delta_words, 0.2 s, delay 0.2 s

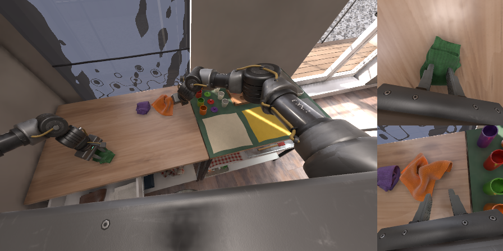R -56 602 564, -25 84 49, 91 3 41, 37. L -468 685 260, -1 100 4, -28 3 -96, 29. Base. Head -6 57. Camera 1436, 0 84 54, 100 0 0

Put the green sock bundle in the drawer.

R right 0 L left 1 near 35 tipnear 1 ccw 10 tipright 1 B500500500
